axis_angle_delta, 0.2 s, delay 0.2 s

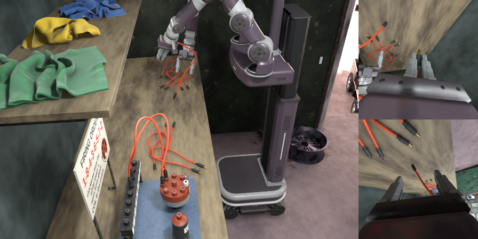R 403 -189 961, 24 52 -82, -91 42 0, 80. L 529 -23 1145, 44 -32 -84, 90 20 40, 14. Base. Camera 457 1509 1831, 0 -81 -58, -100 4 -6

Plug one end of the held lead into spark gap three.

right position: 0.0 0.0 0.0; rotation: -0.17 -0.39 -0.91 0.1
left position: 0.0 0.0 0.0; rotation: -0.88 0.48 0.06 0.1; gripper: 0.0
base: 0.0 0.0 0.0
